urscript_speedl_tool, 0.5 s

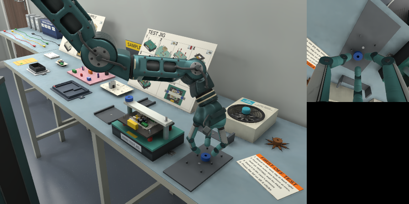R 159 513 671, 0 100 0, -70 0 71, 39, tips 0 -28 152, 24 14 153, -24 14 153. Base. Camera 567, 0 46 89, 100 1 0

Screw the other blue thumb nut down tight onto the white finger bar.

speedl(in_tool([0.000, 0.001, 0.049, 0.00, 0.00, 0.00]), a=5)
rq_move(188)
set_thumb([0.000, 0.000, 0.000])
set_index([0.000, 0.000, 0.000])
set_middle([0.000, 0.000, 0.000])
set_base([0.000, 0.000, 0.000])
